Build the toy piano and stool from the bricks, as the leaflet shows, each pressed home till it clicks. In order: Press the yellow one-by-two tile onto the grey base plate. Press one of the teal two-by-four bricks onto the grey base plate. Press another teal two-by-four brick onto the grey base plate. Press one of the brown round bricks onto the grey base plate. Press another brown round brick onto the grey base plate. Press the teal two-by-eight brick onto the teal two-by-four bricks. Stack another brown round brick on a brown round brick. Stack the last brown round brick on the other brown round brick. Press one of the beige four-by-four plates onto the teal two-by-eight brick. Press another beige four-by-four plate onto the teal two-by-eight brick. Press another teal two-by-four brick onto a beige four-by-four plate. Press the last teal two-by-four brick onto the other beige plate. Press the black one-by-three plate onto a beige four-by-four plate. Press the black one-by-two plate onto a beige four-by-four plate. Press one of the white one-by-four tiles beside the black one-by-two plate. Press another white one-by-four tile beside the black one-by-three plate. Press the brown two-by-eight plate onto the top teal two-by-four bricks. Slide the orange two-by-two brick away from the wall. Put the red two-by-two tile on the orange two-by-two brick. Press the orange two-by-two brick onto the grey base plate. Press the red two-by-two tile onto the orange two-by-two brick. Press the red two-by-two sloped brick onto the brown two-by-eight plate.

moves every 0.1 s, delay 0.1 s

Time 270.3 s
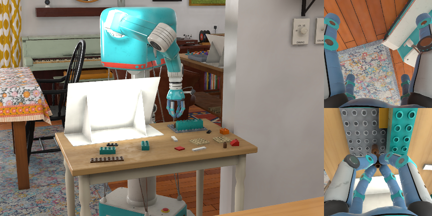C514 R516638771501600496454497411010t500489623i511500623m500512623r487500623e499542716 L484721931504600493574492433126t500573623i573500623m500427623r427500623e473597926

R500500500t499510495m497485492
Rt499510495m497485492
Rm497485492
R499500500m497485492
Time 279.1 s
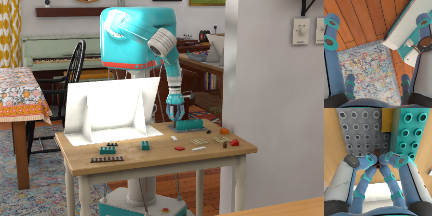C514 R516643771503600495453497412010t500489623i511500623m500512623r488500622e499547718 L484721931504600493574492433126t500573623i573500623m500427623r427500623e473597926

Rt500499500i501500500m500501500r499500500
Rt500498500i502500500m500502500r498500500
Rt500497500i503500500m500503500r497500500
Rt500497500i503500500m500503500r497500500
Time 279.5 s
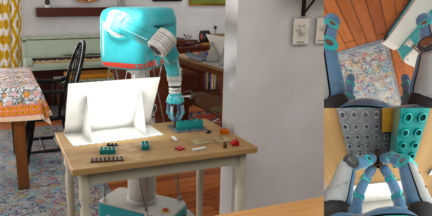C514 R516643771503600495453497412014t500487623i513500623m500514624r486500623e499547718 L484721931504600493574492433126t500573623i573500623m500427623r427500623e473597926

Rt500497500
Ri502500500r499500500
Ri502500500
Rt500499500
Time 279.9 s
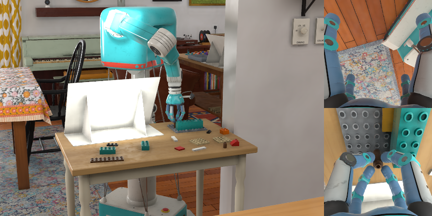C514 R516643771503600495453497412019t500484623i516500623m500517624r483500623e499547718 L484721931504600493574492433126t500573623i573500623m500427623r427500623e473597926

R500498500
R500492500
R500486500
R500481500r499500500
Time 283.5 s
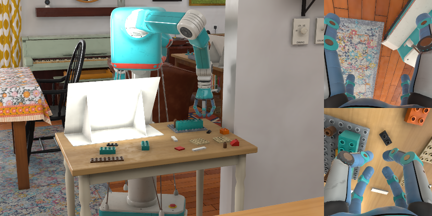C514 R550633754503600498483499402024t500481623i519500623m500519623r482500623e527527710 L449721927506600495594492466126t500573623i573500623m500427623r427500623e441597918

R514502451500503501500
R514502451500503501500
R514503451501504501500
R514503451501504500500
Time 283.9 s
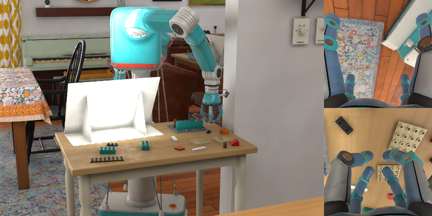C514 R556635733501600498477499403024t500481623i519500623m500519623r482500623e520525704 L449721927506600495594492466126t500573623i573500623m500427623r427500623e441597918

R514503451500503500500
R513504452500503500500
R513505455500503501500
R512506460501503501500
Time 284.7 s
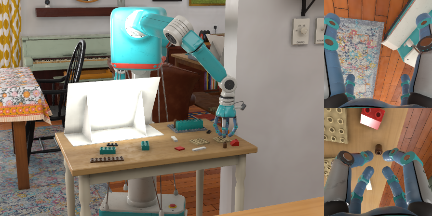C514 R565640697500600501469500405024t500481623i519500623m500519623r482500623e515534700 L449721927506600495594492466126t500573623i573500623m500427623r427500623e441597918

hold
hold
hold
hold
R500509504
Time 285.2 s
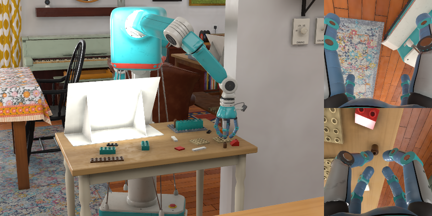C514 R565640696500600500469500405024t500481623i519500623m500519623r482500623e515535701 L449721927506600495594492466126t500573623i573500623m500427623r427500623e441597918

R500518507e508511507
R500516505
R500509502
R499506500
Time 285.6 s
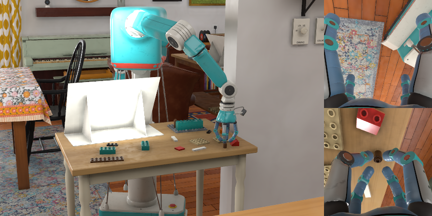C514 R566646698500600500469500405024t500481623i519500623m500519623r482500623e517538702 L449721927506600495594492466126t500573623i573500623m500427623r427500623e442597918

R499505500
R500504500
R501503500
R500501500
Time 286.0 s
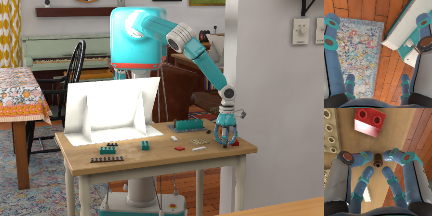C514 R565649698500600500469500405024t500481623i519500623m500519623r482500623e518541703 L449721927506600495594492466126t500573623i573500623m500427623r427500623e442597918

hold
Rt500504500i495500500m500497500r504500500
Rt500505500m500496500r505500500
Rt500505500i495500500m500496500
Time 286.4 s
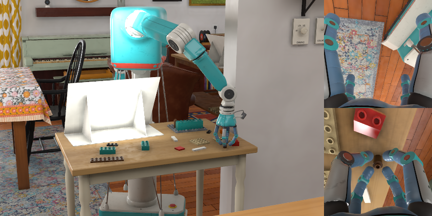C514 R565649698500600500469500405023t500482623i518500623m500519623r482500623e518541703 L449721927506600495594492466126t500573623i573500623m500427623r427500623e442597918

Rt500505500i494500500m500496500r505500500
Rt500505500i494500500m500496500r505500500
Rt500505500i494500500m500495500r505500500
Rt500503498i495500497m500496498r504500497
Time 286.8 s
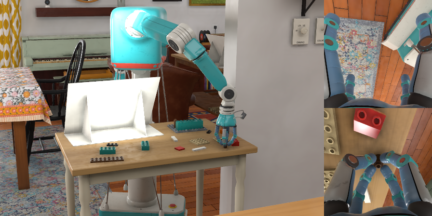C514 R565649698500600500469500405014t500488624i513500624m500515623r487500624e518541703 L449721927506600495594492466126t500573623i573500623m500427623r427500623e442597918

Rt500508495i487500492m500489494r512500493
Rt500512492i481500487m500482489r519500488
Rt500513492i480500487m500481489r520500488
hold
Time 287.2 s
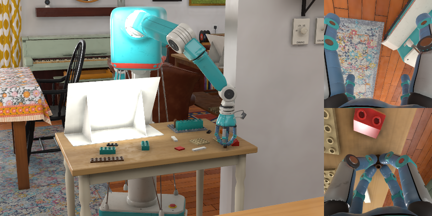C514 R565649698500600500469500405011t500489623i511500623m500513623r488500623e518541703 L449721927506600495594492466126t500573623i573500623m500427623r427500623e442597918

R500497500m500482489
R500495500
R500492500
R500489500
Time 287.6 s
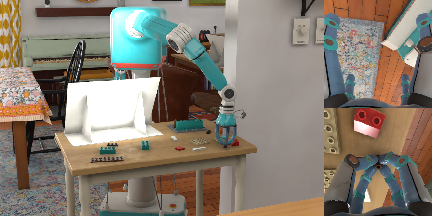C514 R565649698500600500469500405010t500489622i511500623m500513622r488500623e518541703 L449721927506600495594492466126t500573623i573500623m500427623r427500623e442597918

R500484500
R499482500
R500487500
hold
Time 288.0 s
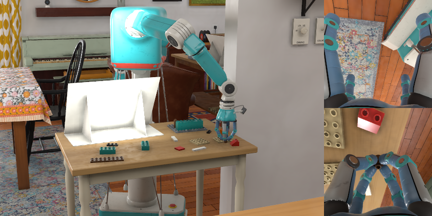C514 R565643698500600500469500405010t500489622i511500623m500513622r488500623e516536702 L449721927506600495594492466126t500573623i573500623m500427623r427500623e442597918

hold
hold
R495494515500501500500
R490489531500502500500
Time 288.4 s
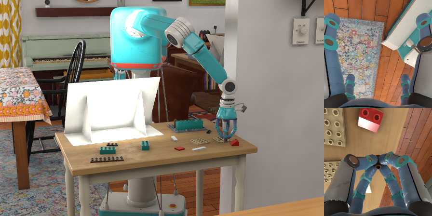C514 R566642698500600500469500405010t500489622i511500623m500513622r488500623e516535701 L449721927506600495594492466126t500573623i573500623m500427623r427500623e442597918

R488487542499503500500
R487490548499503500500e508482504
R486493551500503500500e510486509
R485494551501503500500e513490509
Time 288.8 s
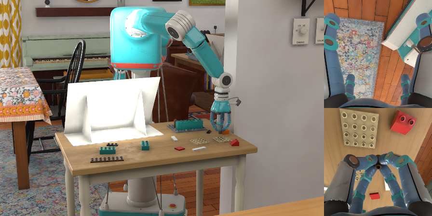C514 R561638715500600499465499406010t500489622i511500623m500513622r488500623e517528702 L449721927506600495594492466126t500573623i573500623m500427623r427500623e442597918

R485494551500503500500
R485495551500503500500
R486496551500503500500i482501489m499482489
R486496551500504500500
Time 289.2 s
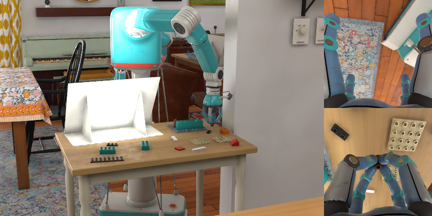C514 R555636737500600499462499408010t500489622i511500623m500513622r488500623e523525706 L449721927506600495594492466126t500573623i573500623m500427623r427500623e442597918

R486497552
R485499551501503501500e521511520
R485499551501504500500e522513524
R486500550500503500500
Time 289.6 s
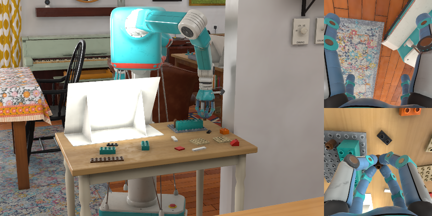C514 R549635759499600500458500409010t500489622i511500623m500513622r488500623e531528713 L449721927506600495594492466126t500573623i573500623m500427623r427500623e441597918

R487502544500503500500i482501489m499482489r520501488
R490505535i482501489m499482489r520501488
R494510520500501500500i482501489m499482489r520501488
R498513508i482501489m499482489r520501488
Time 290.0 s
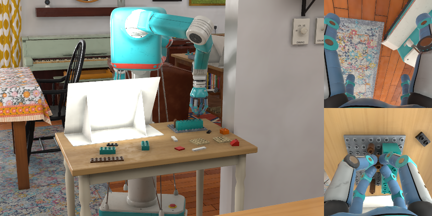C514 R544636778499600500454500411010t500489622i511500623m500513622r488500623e539536723 L449721927506600495594492466126t500573623i573500623m500427623r427500623e441597918

R499509502i482501489m499482489r520501488
Ri482501489m499482489r520501488
Ri482501489m498482489
Ri482501489m498482489
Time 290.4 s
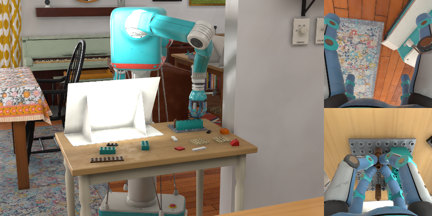C514 R543640780499600500454499411010t500489622i511500623m500513622r488500623e540540725 L449721927506600495594492466126t500573623i573500623m500427623r427500623e441597918

Ri482501489m498482489r520501487
Ri482501489m498482488r520501487
R499500499m498482489r520501488
R499503499499500501500i482501489m498482489r520501488
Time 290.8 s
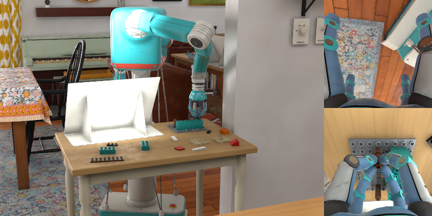C514 R543640780499600500454500411010t500489622i511500623m500513622r488500623e540540725 L449721927506600495594492466126t500573623i573500623m500427623r427500623e441597918

R499504499i482501489m498482489r519501488
R499503500i482501489m498482489r520501488
R499502500500497500500i482501489m498482489r520501488
R500502500500490500500i482501489m498482489r520501488e504496505
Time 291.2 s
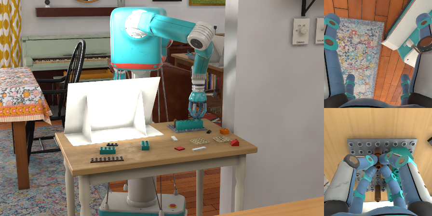C514 R543642780498600499454498411010t500489622i511500623m500513622r488500623e540541726 L449721927506600495594492466126t500573623i573500623m500427623r427500623e441597918

R500501500i482501489m498482489r519501488
R500502500500504500500i482501489m498482489r520501488
R500503500500514500500i482501489m498482489r520501488
R500503500500518500500i482501489m498482489r519501488
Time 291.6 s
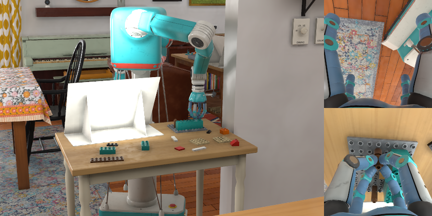C514 R543642780499600499459498409010t500490622i511500623m500513622r488500622e541540727 L449721927506600495594492466126t500573623i573500623m500427623r427500623e441597918

Rt499511494i482501490m498482490r519501489
R500503499500496500500i482501490m498482490r519501489
R500503499500489500500i482501490m498482490r519501489
R500503500500493500500i482501490m498482490r519501489
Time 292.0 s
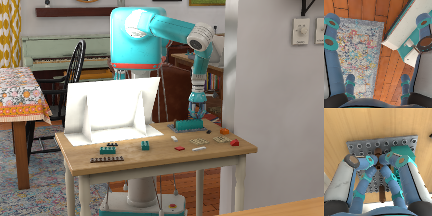C514 R543642780498600499448498415010t500490622i511500623m500513622r488500622e540541726 L449721927506600495594492466126t500573623i573500623m500427623r427500623e441597918

Ri482501490m498482490r519501489
Ri482501490m498482490r519501489
Ri482501490m498482490r519501489
R500502499i482501490m498482490r519501489
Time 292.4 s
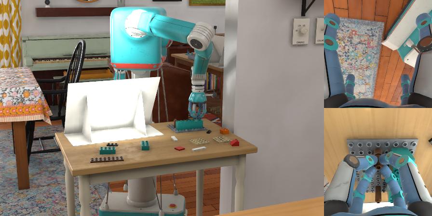C514 R543642780499600499453499411010t500490622i511500623m500513622r488500622e540541726 L449721927506600495594492466126t500573623i573500623m500427623r427500623e441597918

R500498499t499511494i482501490m498482490r519501489
R500497500i482502489m498481489r519501488
Ri482502489m498481489r520502488
Ri482502489m498481489r520502488
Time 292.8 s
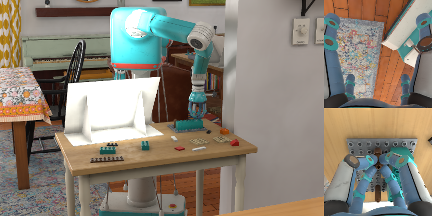C514 R543642780498600499453498411010t500489623i511500623m500513622r488500623e540541726 L449721927506600495594492466126t500573623i573500623m500427623r427500623e441597918

R500499500i482502489m498482489r520502488
R501501500500496500500i482502489m498482489r520502488
R500502500500490500500i482502489m498482489r520502488
R500501500t499511493i482502489m498482489r520502488
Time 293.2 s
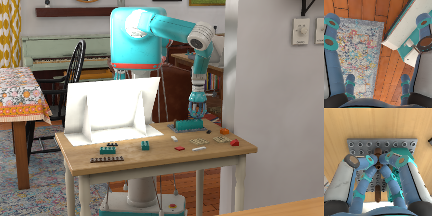C514 R543642780498600499455498411010t500489623i511500623m500513622r488500623e540541726 L449721927506600495594492466126t500573623i573500623m500427623r427500623e441597918

R500502500500504500500t499511493i482502489m498482489r520502488
R500503500500513500500i482502489m498482489r520502488e498505498
R500503500500517500500t499511494i482502490m498482490r520502488
R500503500t499511494i482502490m498482490r520502488
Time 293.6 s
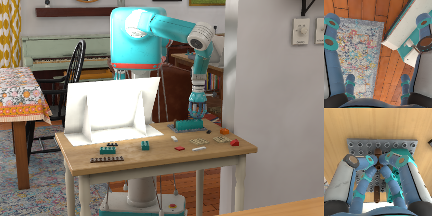C514 R543642780499600499453498412010t500490622i511500623m500513622r488500622e540541726 L449721927506600495594492466126t500573623i573500623m500427623r427500623e441597918

R500503500500496500500t499511494i482502490m498482490r520502488
R500502500500490500500t499511494i482502489m498482489r520502488
R500500500500493500500t499511494i482502489m498482489r520502488
Rt499511494i482502489m498481489r520502488
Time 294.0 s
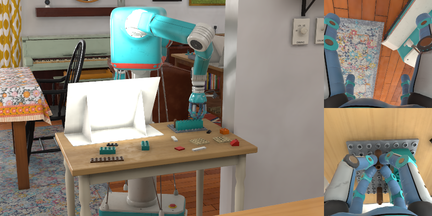C514 R543643780498600499452498412010t500489622i511500623m500513622r488500622e540542726 L449721927506600495594492466126t500573623i573500623m500427623r427500623e441597918

Rt499511494i482502490m498482490r520502488
Rt499511494i482502490m498482490r520502488
R500501500t499511494i482502490m498482490r520502488
R500503500t499511494i482502489m497481489r520502488
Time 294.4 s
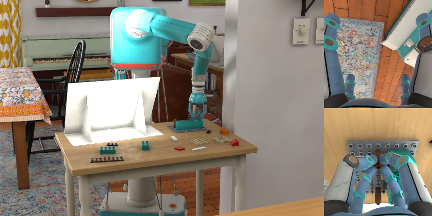C514 R543643780498600499454498411010t500489622i511500623m500513622r488500622e540542726 L449721927506600495594492466126t500573623i573500623m500427623r427500623e441597918

R500505500t499511494i482502489m497481489r520502488
R500506500t499511494i482502490m497481489r520502488
R500504500t499511494i482502490m497482489r520502488
R500500500t500512493i481500488m500482490r519500489
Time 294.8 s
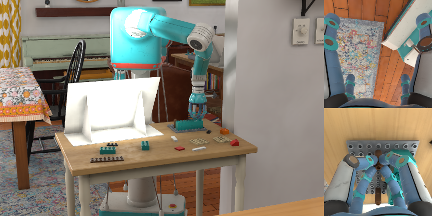C514 R543644780499600499454498411010t500490622i511500623m500513622r488500622e540542726 L449721927506600495594492466126t500573623i573500623m500427623r427500623e441597918

R500499500
R500499500
hold
hold
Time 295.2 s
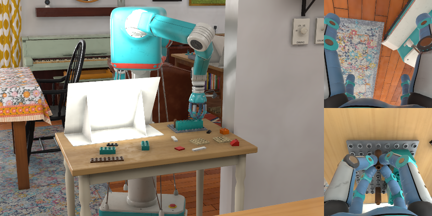C514 R543643780498600499454498411010t500490622i511500623m500513622r488500623e540542726 L449721927506600495594492466126t500573623i573500623m500427623r427500623e441597918

hold
Rt500509495i485500492m500486493r515500492
Rt500503499i495500498m500495498r505500498
Rt500499500i501500500m500501500r499500500
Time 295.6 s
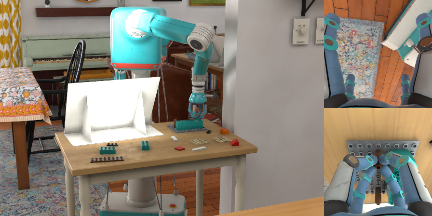C514 R543643780498600499454498411010t500490622i511500623m500513622r488500623e540542726 L449721927506600495594492466126t500573623i573500623m500427623r427500623e441597918

Rt500498500i502500500m500502500r498500500
Rt500497500i503500500m500503500r497500500
hold
Rt500498500
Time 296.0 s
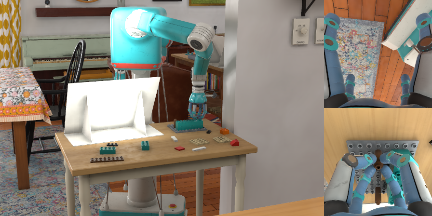C514 R543643780498600499454498411015t500487623i514500623m500516623r485500623e540542726 L449721927506600495594492466126t500573623i573500623m500427623r427500623e441597918

Rt500498500i502500500m500499500r499500500
R499498500t500498500i502500500m500499500r499500500
R499492500t500498500m500500501
R500486500r499500500
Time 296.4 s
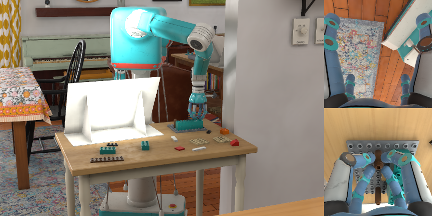C514 R543643780498600499454498411018t500485623i516500623m500516623r484500623e540542726 L449721927506600495594492466126t500573623i573500623m500427623r427500623e441597918

R500481500i501500500m500501500e501485498
R500480500e501484498
R500487500e500491498
Re500497499
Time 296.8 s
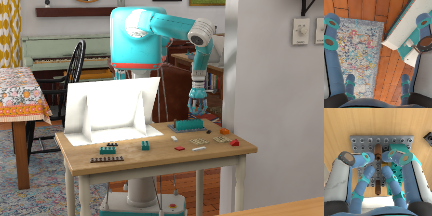C514 R543636780499600499454498411020t500483623i517500623m500517623r483500623e540536725 L449721927506600495594492466126t500573623i573500623m500427623r427500623e442597918

hold
hold
R500499500t500499501i501500500r499500500
Rt500491503i512500504m500508503r488500504
Rt500474506i539500504m500526506r468500506
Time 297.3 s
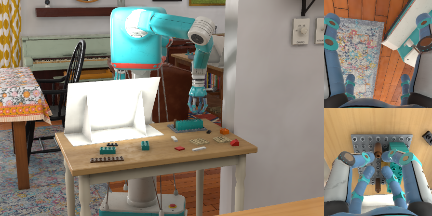C514 R543635780498600499454498411021t500483623i517500623m500517623r483500623e540535725 L449721927506600495594492466126t500573623i573500623m500427623r427500623e441597918

Rt500459503i559500497m500544503r440500497
Rt500453497i567500482m500547497r439500488
Rt500468495m500535495r456500485
Rt500483495m500519495r477500487
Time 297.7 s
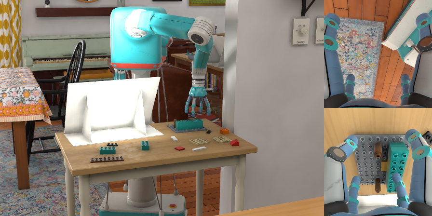C514 R543635780498600499454498411096t500444628i570500625m500554628r432500626e540535725 L449721927506600495594492466126t500573623i573500623m500427623r427500623e441597918

Rt500494498r489500493
Rr492500493
Rt500499500i502500498r492500494
R500498499t500505500m500496500
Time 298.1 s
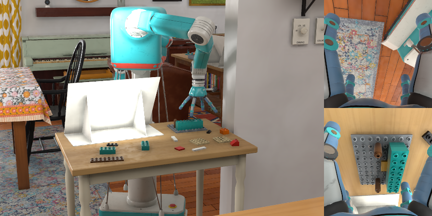C514 R543635780498600499454498411126t500427623i595500610m500572623r409500613e540535725 L449721927506600495594492466126t500573623i573500623m500427623r427500623e441597918

R500496496500501500500t500513500m500488500
R500495491500503500500
R499496487500504500500t500510499m500490499
R499498485500504500500t500507500m500490500
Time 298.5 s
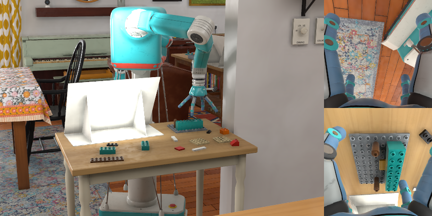C514 R543634778499600499452498412112t500438623i596500608m500563624r403500608e539534723 L449721927506600495594492466126t500573623i573500623m500427623r427500623e441597918

R499499483500504500500t500505500m500489500
R500500480500504500500t500505500m500488500
R500501479500505500500t500506500m500489500
R500501479500505500500t500507500m500488496
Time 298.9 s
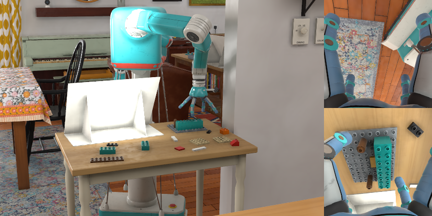C514 R543634771498600499447498415092t500445623i596500608m500551623r403500608e535533717 L449721927506600495594492466126t500573623i573500623m500427623r427500623e441597918

R500501480500505500500t500508500m500488493e490494488
R500501480500505499500t500508500m500488490
R500501480500505499500t500508498m500488491
R499502480500505500500t500508496m500489494
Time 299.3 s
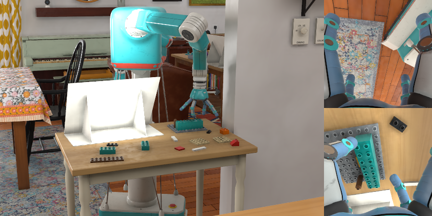C514 R543635762499600499441499420068t500454623i596500608m500536617r403500608e530531712 L449721927506600495594492466126t500573623i573500623m500427623r427500623e442597918

R499502479500505500500t500509492m500489497
R500502479500505500500t500512490m500489499
R500502479500505500500t500512492m500494500
R500503480500504500500t500509495m500495500
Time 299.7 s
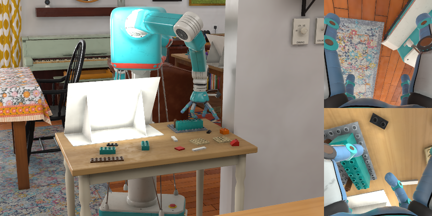C514 R543636753499600500435499424044t500466616i596500608m500523611r403500608e524530707 L449721927506600495594492466126t500573623i573500623m500427623r427500623e442597918

R499503480500504500500t500506498m500496500
R500503479500505500500t500505500e491496493
R500502480500505500500t500504500e492496494
R500502480500505499500t500507500e491497494
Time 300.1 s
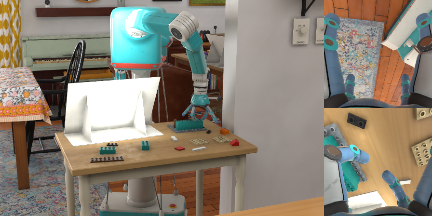C514 R542638744499600500430499429029t500476611i596500608m500518611r403500608e520529704 L449721927506600495594492466126t500573623i573500623m500427623r427500623e442597918

R499503480500505500500
R500503480500505500500t500505500
R501503480500505500500t500500499i499500501m500496498r501500501
R500504480500505500500t500501500i500500501m500500499r501500500
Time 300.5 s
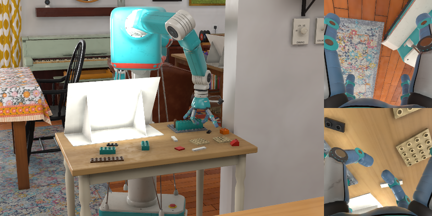C514 R543640735499600500425499434021t500482611i596500608m500517611r403500608e516528701 L449721927506600495594492466126t500573623i573500623m500427623r427500623e442597918

R499504480500505499500m500501500
R499504480500505499500m500502501
R500504480500505500500r499500499
R500504480500504500500i501500499
